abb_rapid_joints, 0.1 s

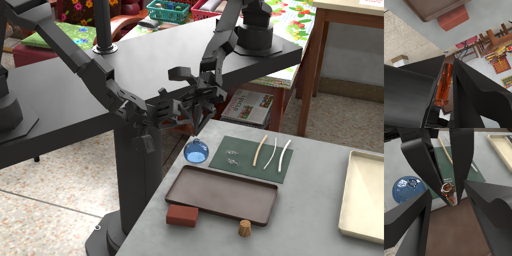R joints 26 23 104 79 46 26, 454 -118 164, 11 84 -53, 80 24 56, 32. L joints 55 45 69 155 -9 166, 468 -99 137, 53 -66 -53, 80 20 56, 9. Camera 1328 -737 860, -67 49 -55, 58 81 2
T_ROB_R: MoveAbsJ [25.9,23.4,103.6,78.9,46.4,26.3], vmax, fine, tool0;
T_ROB_R: g_MoveTo 32.0;
T_ROB_L: MoveAbsJ [55.4,45.1,69.4,154.7,-8.5,166.0], vmax, fine, tool0;
T_ROB_L: g_MoveTo 8.9;

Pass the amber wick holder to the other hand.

T_ROB_R: MoveAbsJ [25.9,23.6,103.4,78.9,46.1,26.3], vmax, fine, tool0;
T_ROB_L: g_MoveTo 4.2;
